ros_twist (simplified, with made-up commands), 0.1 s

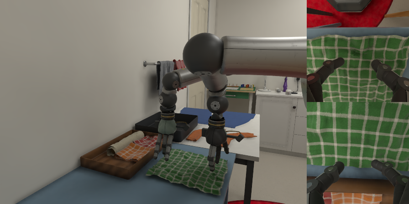R 621 44 57, 0 0 -100, -13 99 1, 48, tips 0 -34 145, 23 102 130, 0 32 146, -23 103 129. L 409 83 61, -1 -1 -100, 9 100 -1, 48, tips 0 33 145, 23 -102 129, 0 -32 147, -23 -102 129. Camera 283 869 448, 43 -88 -19, -90 -44 0

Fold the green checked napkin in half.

right_twist: {linear: {x: 0.006, y: 0.033, z: -0.036}, angular: {x: -0.05, y: 0.01, z: -0.34}}
right_gripper: {position: 0.047}
right_thumb: {thumb_x: 0.000, thumb_y: 0.000, thumb_z: 0.000}
right_index: {index_x: 0.000, index_y: 0.000, index_z: 0.000}
right_middle: {middle_x: 0.000, middle_y: 0.000, middle_z: 0.000}
right_ring: {ring_x: 0.000, ring_y: 0.000, ring_z: 0.000}
left_twist: {linear: {x: -0.021, y: -0.049, z: -0.041}, angular: {x: 0.01, y: -0.03, z: 0.23}}
left_gripper: {position: 0.047}
left_thumb: {thumb_x: 0.000, thumb_y: 0.000, thumb_z: 0.000}
left_index: {index_x: 0.000, index_y: 0.000, index_z: 0.000}
left_middle: {middle_x: 0.000, middle_y: 0.000, middle_z: 0.000}
left_ring: {ring_x: 0.000, ring_y: 0.000, ring_z: 0.000}
